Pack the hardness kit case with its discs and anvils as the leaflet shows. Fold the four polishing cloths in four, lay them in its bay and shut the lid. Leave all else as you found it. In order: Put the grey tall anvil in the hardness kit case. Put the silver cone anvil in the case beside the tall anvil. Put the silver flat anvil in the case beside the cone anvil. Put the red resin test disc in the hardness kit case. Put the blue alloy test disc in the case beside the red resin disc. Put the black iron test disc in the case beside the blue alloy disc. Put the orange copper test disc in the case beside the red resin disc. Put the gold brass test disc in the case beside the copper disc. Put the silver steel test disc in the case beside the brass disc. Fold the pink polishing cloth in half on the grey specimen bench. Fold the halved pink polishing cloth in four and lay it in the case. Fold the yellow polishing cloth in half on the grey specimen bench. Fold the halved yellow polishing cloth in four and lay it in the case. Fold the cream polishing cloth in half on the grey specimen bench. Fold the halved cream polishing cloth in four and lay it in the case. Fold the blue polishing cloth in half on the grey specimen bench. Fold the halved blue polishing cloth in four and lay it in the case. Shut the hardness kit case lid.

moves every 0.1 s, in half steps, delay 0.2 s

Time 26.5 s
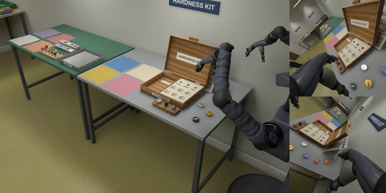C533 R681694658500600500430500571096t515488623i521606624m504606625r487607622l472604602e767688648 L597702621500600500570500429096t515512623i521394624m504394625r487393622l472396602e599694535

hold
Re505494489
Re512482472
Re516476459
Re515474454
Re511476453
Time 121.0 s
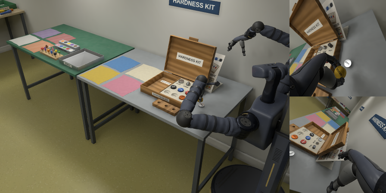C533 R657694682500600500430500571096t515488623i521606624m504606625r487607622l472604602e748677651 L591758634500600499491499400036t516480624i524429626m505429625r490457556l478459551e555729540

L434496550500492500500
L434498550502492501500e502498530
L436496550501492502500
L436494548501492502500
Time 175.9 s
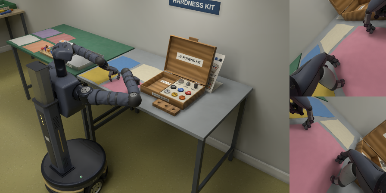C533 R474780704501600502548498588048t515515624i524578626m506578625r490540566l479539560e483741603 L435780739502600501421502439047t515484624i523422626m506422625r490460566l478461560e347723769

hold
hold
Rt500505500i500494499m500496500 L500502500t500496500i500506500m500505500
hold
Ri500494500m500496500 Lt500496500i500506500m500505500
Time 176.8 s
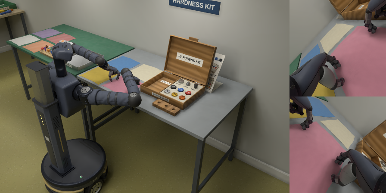C533 R474780704501600502548498588036t515520624i524570625m506572625r490540566l479539560e483741603 L434780739501600501421501439034t515480624i523432626m506430625r490460566l478461560e347723769

Rt500505500i500495500m500496500 Lt500496500i500506499m500505500
Rt500505500i500495500m500496500 Lt500496500i500506500m500505500
Rt500505500i500495500m500496500 Lt500496500m500505500
Rt500505500i500495500m500496500 Lt500495500i500504500m500505500
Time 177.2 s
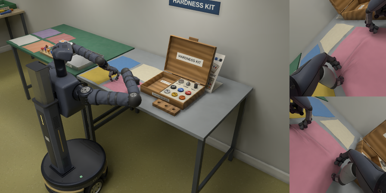C533 R474780704501600502548498588027t515524624i524564625m506567625r490540566l479539560e483741603 L434780739501600501421501439025t515477624i524438625m506435625r490460566l478461560e347723769

Rt500505500i500495500m500496500 Lt500495500i500506500m500505500
Rt500505500i500495500m500496500 Lt500495500m500505500
Rt500505500i500495500m500496500 Lt500495500i500506500m500505500
Rt500505500i500494500m500496500 Lt500495500i500506500m500505500
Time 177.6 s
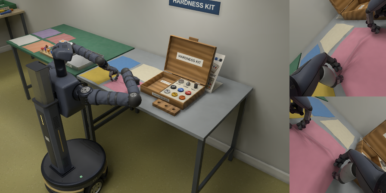C533 R474780704501600502548498588016t515529625i524558626m506562625r490540566l479539560e483741603 L434780739501600501421502439014t515472624i524444626m506441625r490460566l478461560e347723769

Rt500505500i500494500m500496500 Lt500495500i500506499m500505500
Rt500505500i500494499m500496500 Lt500494500i500505499m500506500
Rt500505500i499494498m500496500 Lt500494500i500503499m500506500
Rt500506500m500496500 Lt500493500m500505500
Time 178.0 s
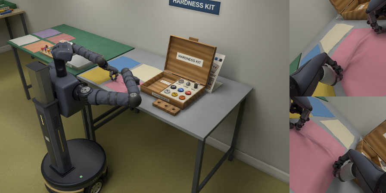C533 R474780704501600502548498588005t515535625i524551626m506557625r490540566l479539560e483741603 L434780739501600501421502439002t515467625i524451625m506448626r490460566l478461560e347723769

Rt500506500m500495500 Lt501493498i499503499m500503498
Rt500506500i500499500m500495500 Lt502482494i497508497m499509495r500500498l501500498
Rt501507499m500495500 Lt503473489i495512495m498513493r500500497
Rt501507499m500495500 Lt503470487i495513494m497515492r500500497l501500497
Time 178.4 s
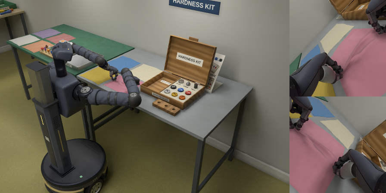C533 R474780704501600502548498588000t514539625i524548625m506552625r490540566l479539560e483741603 L434780739501600501421502439000t515465625i524452625m507450626r490460566l478461560e347722769

Rt501512496i498495498m500495497r500500499l500500499 Lr500500497
Rt502522491i496490496m499491494r500500497l500500497 Lr500500497l501500497
Rt503529487i495487494m499488492 Lr500500497
Rr500500497l501500497 Lr500500497l500500498
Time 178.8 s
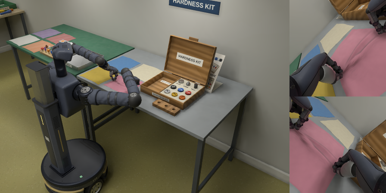C533 R474780704501600502548498588000t515542625i524548625m506549626r490540565l479539559e483741603 L434780739501600501421502439000t515465625i523453625m507451626r490460562l479461556e347722769

Rr500500497 Lr500499497l500500498
Rr500500497l501500498 Ll500500498
Rr500500497l500500498 Lr500499498l500499498
Rr500500497l500500498
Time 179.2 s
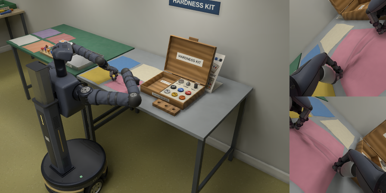C533 R474781704501600502548498588000t514547624i524547625m504548625r491540561l479539556e483741603 L434780739501600501421502439000t515465625i523453625m507451626r490460559l479461553e347722769

Rl500500498 Lr499499499
Rr499501498l500501498 Ll500499499
R500500500 Lr500499499
R500498500l500501499 Lr500499499l500499499
R502494501r500501499l500501499 Lr500499499
R502490501 Lr500499499
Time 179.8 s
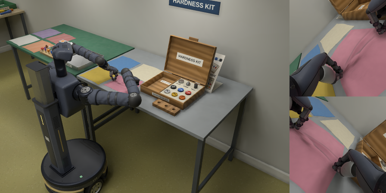C533 R474781704501600502548498588000t514547624i524547625m504548625r490540558l479540552e483741603 L434780740501600501421502439000t515465625i523453625m507451626r490458557l478459551e347722769

R499490502r500502499l500501499
R499492502
hold
Rt501496501i499503501m502503501r500500502l501499502
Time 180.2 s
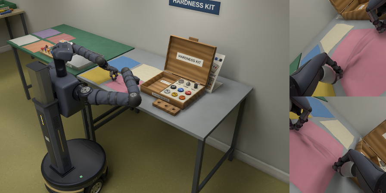C533 R475779704501600502548498588000t514548624i525547625m504547624r490541557l478541551e483741603 L434780739501600501421502439000t515465625i523453625m507451626r490457556l478458551e347722769

R500500500r500499505l501498505
Rr500498506l501498506
Rt500503499i499497499m501499499r500499504l500499503
Rt500500499i500501500m500502500l500500501
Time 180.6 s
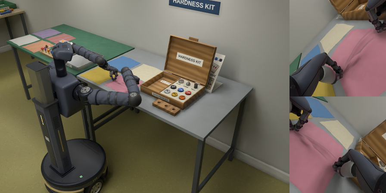C533 R475778704501600502548498588000t515545624i524551626m505550625r490542559l479540553e483741604 L434780740501600501421502439000t515465625i523453625m507451626r490457556l478458551e347722769

R501500502t500487500i502514502m500513501r500500502l500500501
R501500504t500476501i501522502m500524502l500500502
R502500507t500473500i501528500m500526500r500500502
R502502507t500479499i499517498m500518499r500500502l500500502
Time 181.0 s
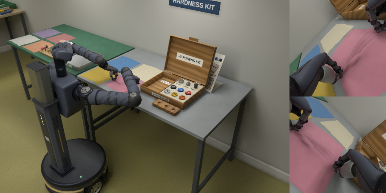C533 R475778704501600502548498588000t516543624i525555627m506554625r490541563l478539557e483741604 L434780739501600501421502439000t515465625i523453625m507451626r490457556l478458551e347722769

R502502507
R502500509t499495500i498502499l501500501
R504500509
R504500509
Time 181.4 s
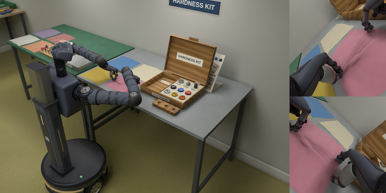C533 R475779706501600502548498588052t515514624i525580626m506580625r490541566l478539559e484740605 L434780740501600501421502439000t515465625i523453625m507451626r490457556l478458551e347722769

R504500509498500501500
R502500509
R502500509
R502502509 L500504500
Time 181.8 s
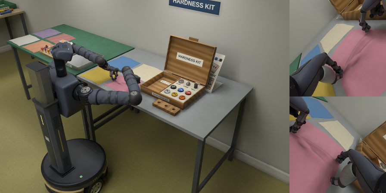C533 R476779707501600501548499588053t515513624i523580626m506581625r490541566l479539560e484740607 L434780739501600501421502439000t515465625i523453625m507451626r490457556l478458551e347722769

R504502509
R504500509
R502500507
R502500507
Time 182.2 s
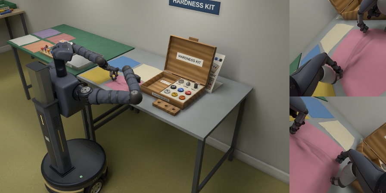C533 R476779709500600501548499588053t515513624i523580626m506581625r490541566l479539560e484740610 L434780740501600501421502439000t515465625i523453625m507451626r490457556l478458551e347722769

hold
hold
hold
R499502502
